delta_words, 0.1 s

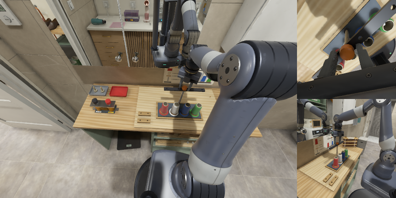R 220 496 460, 0 100 0, 85 0 -53, 42. Base. Camera 718, 0 80 60, 100 0 0

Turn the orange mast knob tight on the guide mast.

R right 1 cw 6 close 21 B500500500
